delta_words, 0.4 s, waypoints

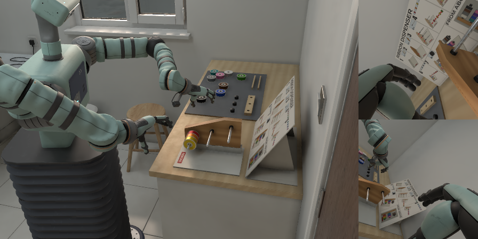R -89 535 815, 36 86 35, 63 -50 59, 81, tips 13 -10 103, 18 89 104, 3 90 105. L 67 653 1241, 16 87 46, -98 21 -4, 65, tips 13 0 104, 18 -78 105, 4 -78 105. Base. Camera 875, -2 51 86, 100 5 0

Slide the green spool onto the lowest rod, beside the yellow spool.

R away 1 tipaway 0t500500500i500500500m500500500 L right 53 up 76 away 94 tipnear 19 ccw 12 tipright 10 open 1i500500500m500501500 B500500500
